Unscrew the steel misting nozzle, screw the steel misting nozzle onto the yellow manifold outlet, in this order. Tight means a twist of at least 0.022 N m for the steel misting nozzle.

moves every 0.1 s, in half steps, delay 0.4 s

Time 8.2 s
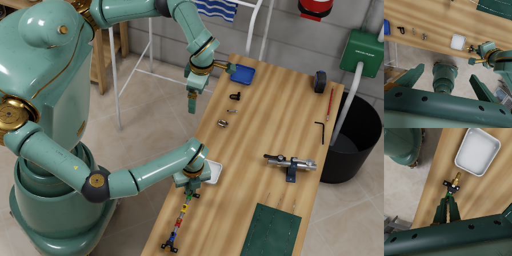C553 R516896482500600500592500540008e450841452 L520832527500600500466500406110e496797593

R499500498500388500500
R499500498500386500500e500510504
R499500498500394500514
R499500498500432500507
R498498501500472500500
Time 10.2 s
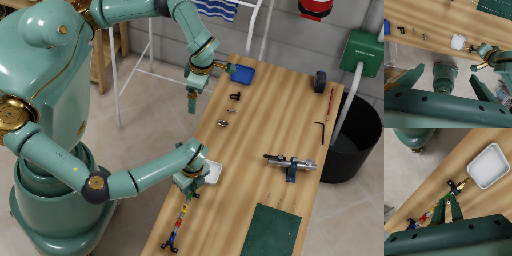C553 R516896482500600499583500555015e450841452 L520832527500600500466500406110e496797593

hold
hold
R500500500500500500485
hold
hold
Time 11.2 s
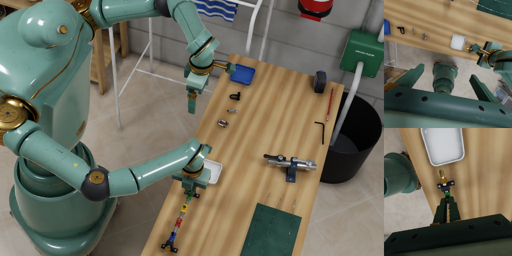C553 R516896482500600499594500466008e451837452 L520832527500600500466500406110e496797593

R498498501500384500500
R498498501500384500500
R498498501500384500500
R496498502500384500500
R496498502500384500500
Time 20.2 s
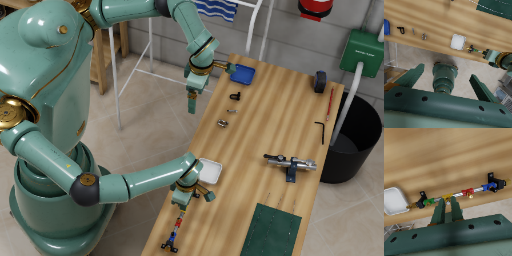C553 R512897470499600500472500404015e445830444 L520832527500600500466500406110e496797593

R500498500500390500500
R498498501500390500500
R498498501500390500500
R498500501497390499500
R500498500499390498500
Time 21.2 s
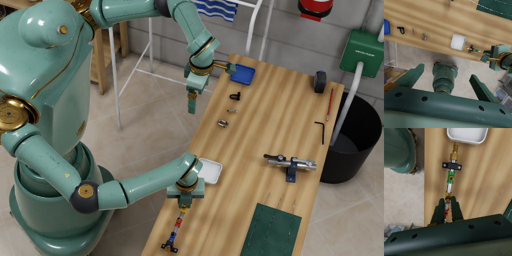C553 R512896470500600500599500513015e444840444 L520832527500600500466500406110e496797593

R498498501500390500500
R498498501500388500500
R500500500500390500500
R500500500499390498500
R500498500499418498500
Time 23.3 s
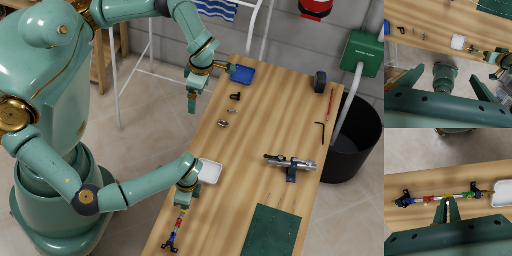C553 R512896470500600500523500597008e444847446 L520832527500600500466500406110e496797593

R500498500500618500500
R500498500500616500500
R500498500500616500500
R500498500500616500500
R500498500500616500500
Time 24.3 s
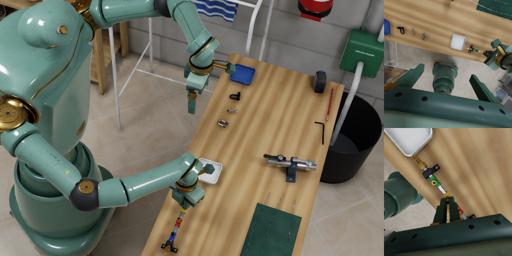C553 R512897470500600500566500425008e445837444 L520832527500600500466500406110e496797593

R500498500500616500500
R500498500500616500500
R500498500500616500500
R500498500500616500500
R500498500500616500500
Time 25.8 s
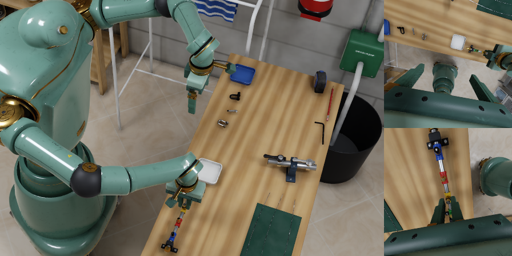C553 R512897470500600499405500531015e447822446 L520832527500600500466500406110e496797593

R498500501500412500500e498514496
R500500500500388500500
R500498500500384500500
R498500501498382501500
R498500501498384501500
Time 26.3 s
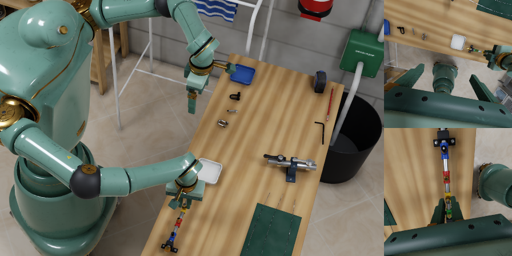C553 R512897470500600500400500509015e446822445 L520832527500600500466500406110e496797593

R498498501500384500500
R500498500500384500500
R500500500500384500500
R500500500500384500500
R498500501500384500500e497514499
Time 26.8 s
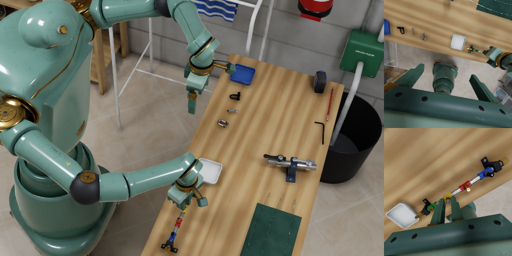C553 R512897470500600499442499419015e446828444 L520832527500600500466500406110e496797593

R498498501499384498500
R498498501499384498500
R498498501498384501500
R500500500498384501500
R500500500500384500500
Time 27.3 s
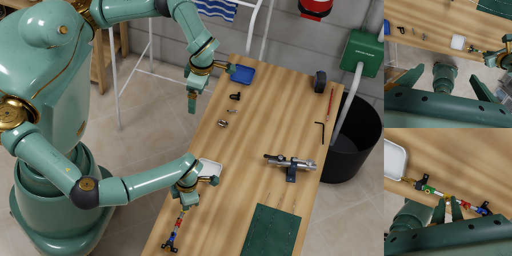C553 R512897470500600500541500409015e445834444 L520832527500600500466500406110e496797593

R498500501500384500500
R498498501499384498500
R498498501499384498500
R498500501500384500500
R500500500500384500500
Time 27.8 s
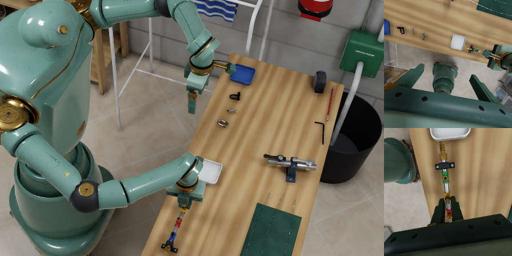C553 R512897470499600500599501489015e444839444 L520832527500600500466500406110e496797593

R500500500500382500500
R498498501499384498500
R499498503499384498500
R498500501500384500500
R500500500500392500500
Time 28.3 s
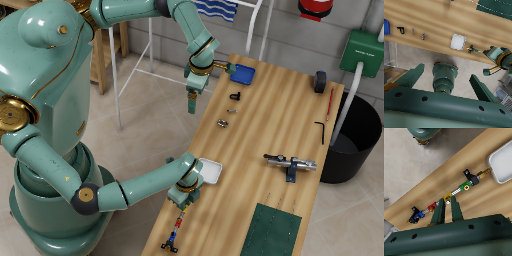C553 R512897470500600500559500581015e444845445 L520832527500600500466500406110e496797593

R500500500500430500500
hold
R498498501500496500500
R498498501500500500485
hold
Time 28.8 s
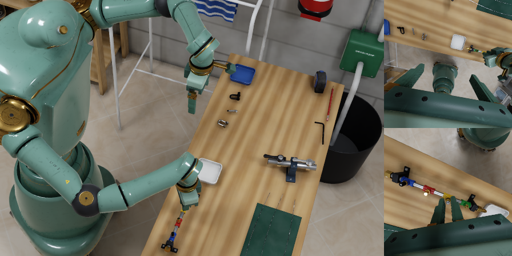C553 R512897470500600500465500594015e444849447 L520832527500600500466500406110e496797593

hold
hold
R500498500500508500500
R498498501500546500500
R498500501500588500500
R498500501500612500500
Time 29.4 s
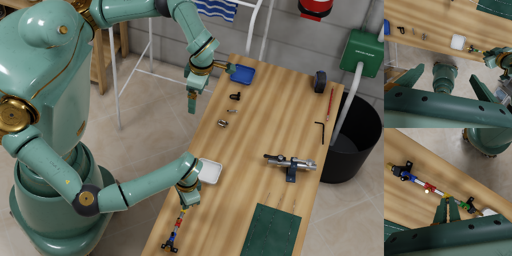C553 R512897470500600500460500592008e444850447 L520832527500600500466500406110e496797593

R498498501500616500500
R500498500500616500500
R500498500500616500500
R500498500500618500500
R500498500500616500500e502474495
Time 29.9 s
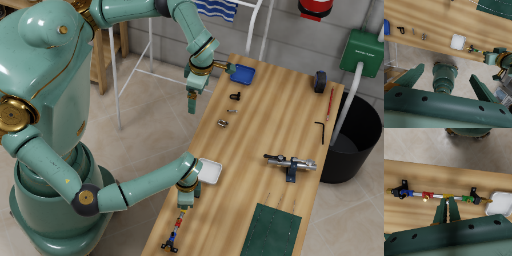C553 R512897470500600500511500599008e444848446 L520832527500600500466500406110e496797593

R498498501500616500500
R498498501500616500500
R500498500500616500500
R500498500500616500500
R500498500500618500500
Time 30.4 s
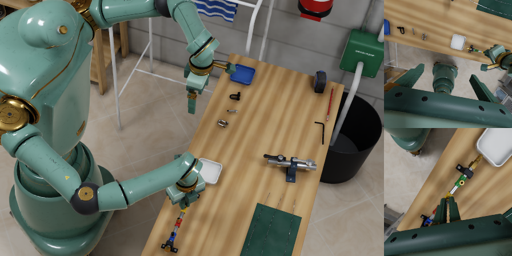C553 R512897470500600500592500540008e444842445 L520832527500600500466500406110e496797593

R500498500500618500500
R500498500500616500500
R500498500500616500500
R498498501500616500500
R498498501500616500500
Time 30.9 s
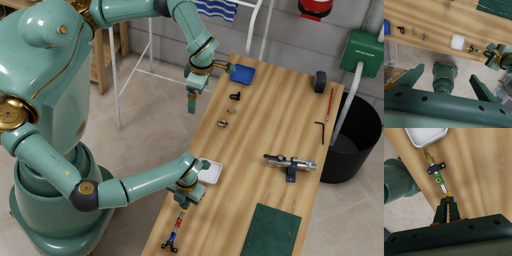C553 R512897470500600499581500441008e445837444 L520832527500600500466500406110e496797593

R498498501500616500500e503472501
R498498501500618500500
R500498500500616500500
R500498500500616500500
R500498500499616498500
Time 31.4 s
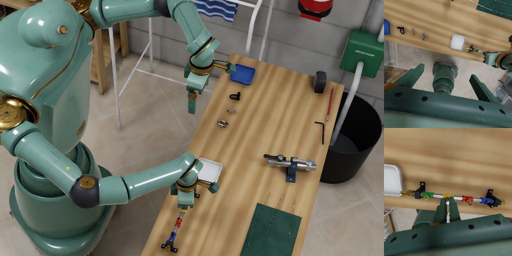C553 R512897470500600499490499401008e445832444 L520832527500600500466500406110e496797593

R500498500499616498500
R500500500500616500500
R500500500500608500514
R500498500499570498507
R498498501499528498500
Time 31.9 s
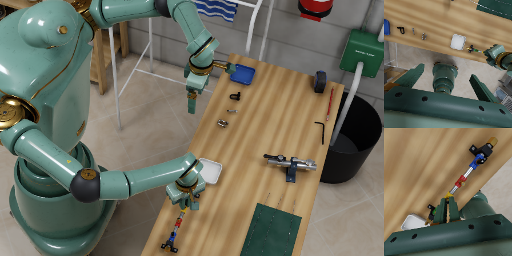C553 R512897470500600499409499460008e446826445 L520832527500600500466500406110e496797593

R498498501
hold
hold
hold
hold
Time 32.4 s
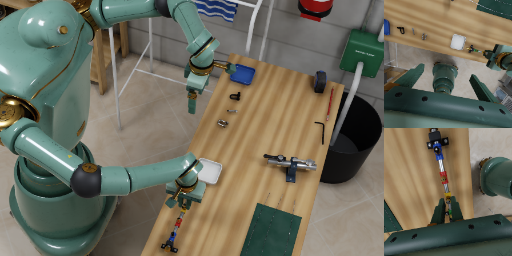C553 R512897470500600499405500531015e446822446 L520832527500600500466500406110e496797593

hold
R498498501500454500500
R498498501500408500500e498514496
R497500499500384500500
R500500500500382500500
R500500500500384500500
R500498500498384501500
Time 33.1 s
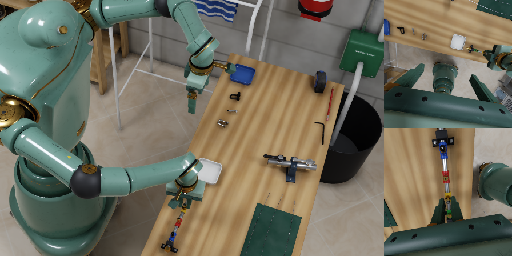C553 R512897470500600499401500510015e446822446 L520832527500600500466500406110e496797593

R498498501498384501500
R498498501500384500500
R498500501500384500500
R500500500500384500500
R498500501500382500500
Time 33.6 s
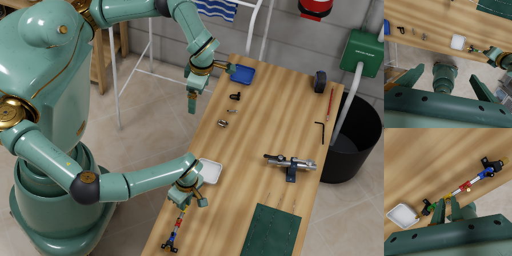C553 R512897470500600499441499419015e445828444 L520832527500600500466500406110e496797593

R498500501500384500500e497514499
R498500501500384500500
R500498500499384498500
R500498500499384498500
R498498501498384501500
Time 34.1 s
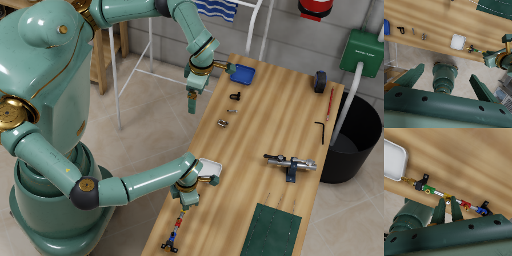C553 R512897470500600500531500405015e445835444 L520832527500600500466500406110e496797593

R499500503498384501500
R500500500500384500500
R500500500500382500500
R498498501500382500500
R498500501499384498500
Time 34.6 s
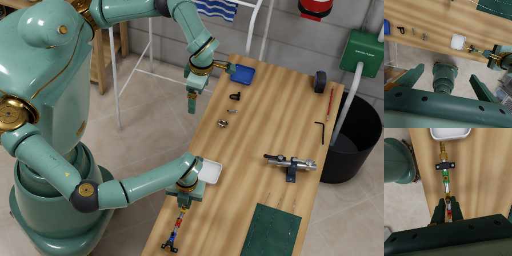C553 R512897470499600499599501489015e444839444 L520832527500600500466500406110e496797593

R498498501499384498500
R498500501500384500500
R500498500500384500500
R500500500500384500500
R500500500500392500500
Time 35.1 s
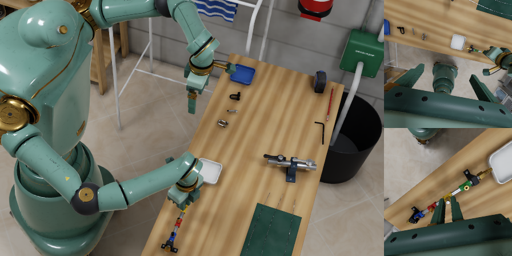C553 R512897470500600499559501581015e444845445 L520832527500600500466500406110e496797593

R498500501500430500500
hold
hold
R498498501500500500485
hold
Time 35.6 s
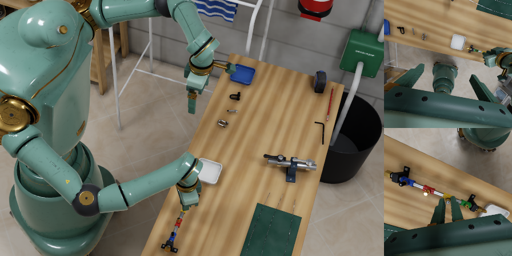C553 R512897470499600500465500594015e444849447 L520832527500600500466500406110e496797593

hold
hold
R498498501500508500500
R498498501500546500500
R498500501500590500500
R498500501500612500500
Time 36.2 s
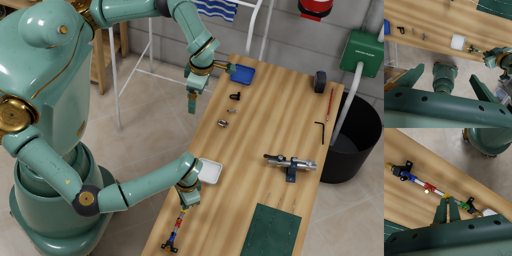C553 R512897470500600500460500591008e444850447 L520832527500600500466500406110e496797593

R498498501500616500500
R498498501500616500500
R498498501500616500500
R498498501500616500500
R498498501500616500500
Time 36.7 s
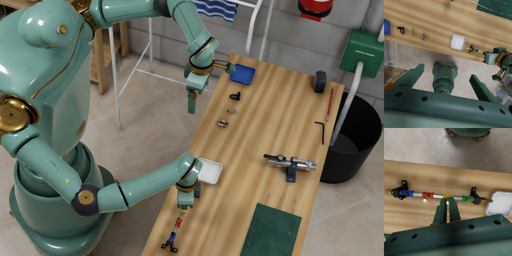C553 R512897470500600500511500599008e444848446 L520832527500600500466500406110e496797593

R498498501500616500500e502474495
R498498501500616500500
R498498501501616502500
R498498501501616502500
R498498501500618500500
